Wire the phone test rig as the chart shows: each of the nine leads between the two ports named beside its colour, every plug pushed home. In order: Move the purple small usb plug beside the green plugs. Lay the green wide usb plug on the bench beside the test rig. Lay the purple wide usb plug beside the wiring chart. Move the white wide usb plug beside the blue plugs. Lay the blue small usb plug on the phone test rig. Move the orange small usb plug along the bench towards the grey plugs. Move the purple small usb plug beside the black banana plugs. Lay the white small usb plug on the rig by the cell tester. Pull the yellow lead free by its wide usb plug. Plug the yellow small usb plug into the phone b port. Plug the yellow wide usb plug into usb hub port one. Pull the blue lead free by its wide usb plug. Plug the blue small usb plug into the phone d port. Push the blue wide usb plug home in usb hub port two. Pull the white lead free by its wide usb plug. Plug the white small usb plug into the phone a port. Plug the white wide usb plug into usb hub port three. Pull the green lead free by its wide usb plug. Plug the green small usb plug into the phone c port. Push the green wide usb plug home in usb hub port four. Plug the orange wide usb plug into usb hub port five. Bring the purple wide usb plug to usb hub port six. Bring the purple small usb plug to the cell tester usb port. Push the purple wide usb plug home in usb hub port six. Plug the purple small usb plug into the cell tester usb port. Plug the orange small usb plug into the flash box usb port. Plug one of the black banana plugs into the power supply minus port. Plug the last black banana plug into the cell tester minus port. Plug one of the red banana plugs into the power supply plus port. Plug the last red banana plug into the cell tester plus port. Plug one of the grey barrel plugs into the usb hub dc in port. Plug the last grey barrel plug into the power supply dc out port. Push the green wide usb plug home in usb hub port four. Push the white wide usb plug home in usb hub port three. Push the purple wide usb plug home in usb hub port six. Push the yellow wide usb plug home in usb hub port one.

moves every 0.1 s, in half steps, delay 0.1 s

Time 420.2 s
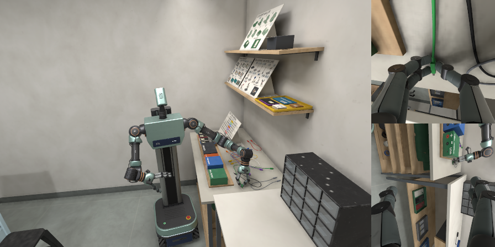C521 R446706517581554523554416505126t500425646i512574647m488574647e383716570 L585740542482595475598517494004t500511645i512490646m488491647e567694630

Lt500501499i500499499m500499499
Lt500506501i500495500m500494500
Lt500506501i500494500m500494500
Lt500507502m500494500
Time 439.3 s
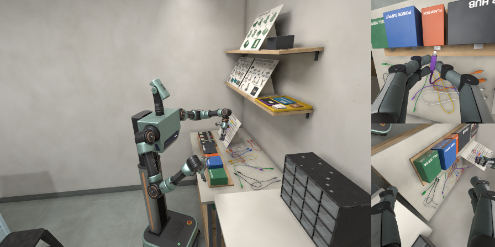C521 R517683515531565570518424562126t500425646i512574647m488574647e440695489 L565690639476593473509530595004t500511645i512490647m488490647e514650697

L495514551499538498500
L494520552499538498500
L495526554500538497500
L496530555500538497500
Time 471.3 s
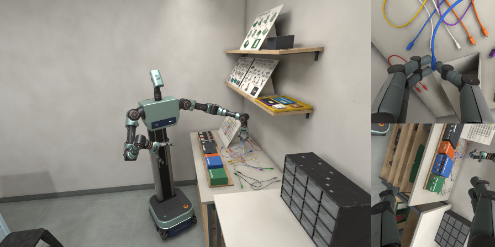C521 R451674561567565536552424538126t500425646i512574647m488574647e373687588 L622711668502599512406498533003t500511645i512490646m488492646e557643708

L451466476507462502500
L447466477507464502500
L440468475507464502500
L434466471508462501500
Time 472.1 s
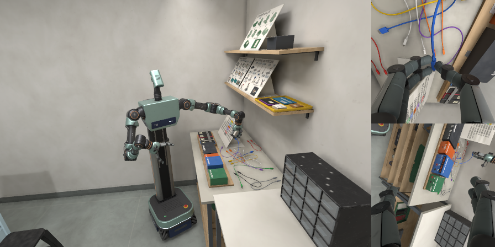C521 R451674561567565536552424538126t500425646i512574647m488574647e374687588 L599698656491597521402496479003t500511645i512490646m488492646e558640709

L414478478507464499500m500506498
L411486483507464499500t500493497i500506498m500505498
L407494492509464498500t500492497m500506498
L408508496509466498500i500507497
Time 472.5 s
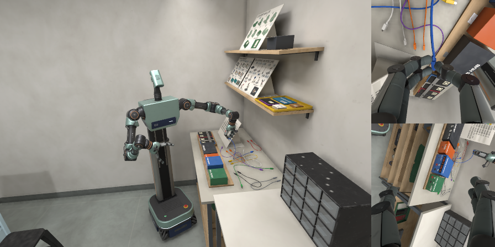C521 R451674561567565536552424538126t500425646i512574647m488574647e374687588 L581694651486596524411498455003t500511645i512490646m488492646e558638710

L412524498506470498500i500508497m500507498
L416538499503474497500t500491496m500507497
L423546501500478497500t500492497m500506498
L429554502499482498500t500493497i500507497m500505498
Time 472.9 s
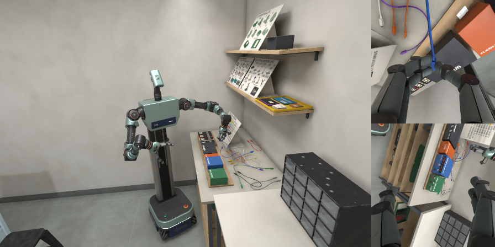C521 R451674561567565536552424538126t500425646i512574647m488574647e374687588 L563699650483595525423503436003t500511645i512490646m488492647e557638713

L437562503494486499500t500494498i500506498m500504498
L453564503493490501500
L469560503493494501500m500505498
L483544501494496499500m500504499
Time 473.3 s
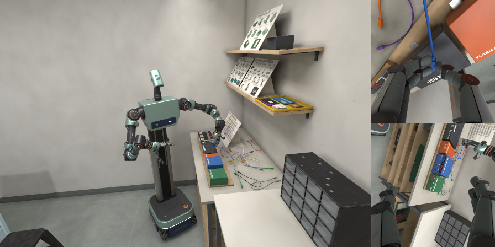C521 R451674561567565536552424538126t500425646i512574647m488574647e374687588 L550712650482596521430502428003t500511645i512490646m488492646e552646716

L493520501
hold
Lt500494497i500507497
hold
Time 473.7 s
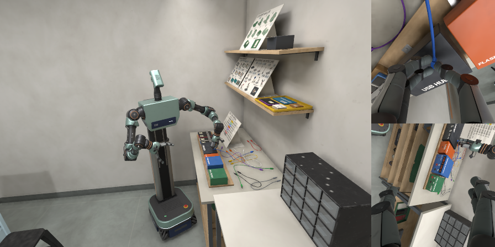C521 R451674561567565536552424538126t500425646i512574647m488574647e374687588 L548718650481597518431500427001t500510645i512490646m488494646e548652717

hold
L497498503
hold
L498504501
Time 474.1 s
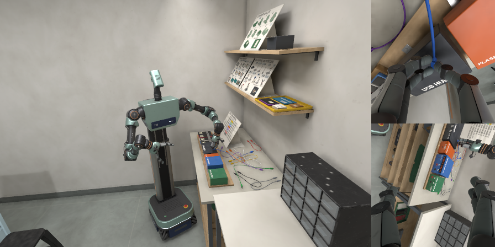C521 R451674561567565536552424538126t500425646i512574647m488574647e374687588 L548718650481597518431500427001t500510644i512490646m488493646e548652717

L498508501
L498512501
L498510501
L497506503
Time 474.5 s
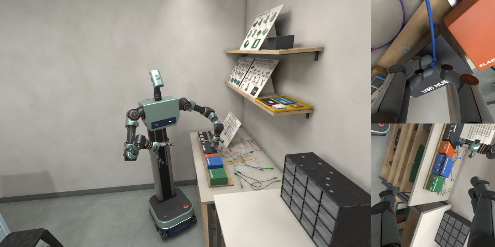C521 R451674561567565536552424538126t500425646i512574647m488574647e374687588 L548720650481597518431500427000t500509644i512490646m488494646e547654717

L497506503t500493497i500509496m500503499
Lt500492497m500504499
Lt500491497i500510496
hold
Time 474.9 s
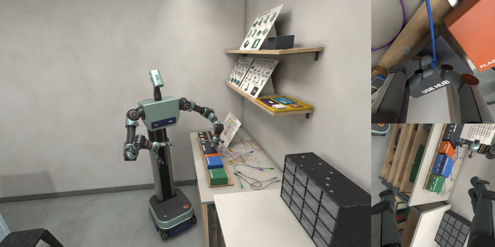C521 R451674561567565536552424538126t500425646i512574647m488574647e374687588 L548720650481597518431501427000t500509644i512490646m488494645e546655717

hold
Lt500494497i500508497m500503499
Lt500498499i500503499m500501500
Lt500501500i500499500m500499500
Lt500502500i500498500m500498500
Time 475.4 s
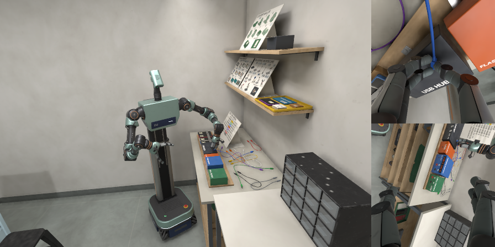C521 R451674561567565536552424538126t500425646i512574647m488574647e374687588 L548720650481597518431501427001t500509644i512490646m488493645e546655717

Lt500503500i500497499m500496500
Lt500504500i500496500m500495501
Lt500504500i500497500m500495502
Lt500502500m500495502
